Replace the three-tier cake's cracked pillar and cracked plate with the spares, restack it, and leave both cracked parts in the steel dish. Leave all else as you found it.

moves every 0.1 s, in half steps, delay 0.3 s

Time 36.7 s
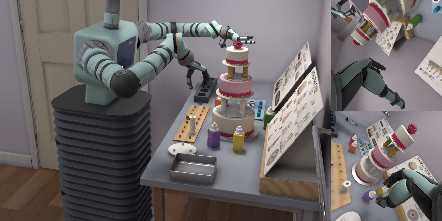C523 R527643643500600500596500529036t513515604i518564605m504565605e463618578 L597619740599496489511495599060t513510603i513413604m506463562e505627820

L437520465554542421500e508496495
L434542473555544431500e503492499
L437558484552544443500e503492499
L444566496550542454500e507492497
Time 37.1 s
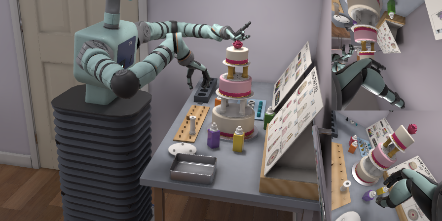C523 R527643643500600500596500529036t513515604i518564605m504565605e463618578 L588609733567442454517451586060t513510603i513413604m506463562e506626820

L450568504547538463500e508496495
L458566511541534472500e504496498
L465558518536530480500e504496498
L472546518529524487500
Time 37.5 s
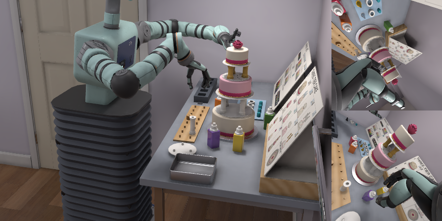C523 R527643643500600500596500529036t513515604i518564605m504565605e463618578 L574622728519447417510417555060t513510603i513413604m506463562e506624820

L480532513522516490500
L488518509513510494500
hold
L496498500503502499500
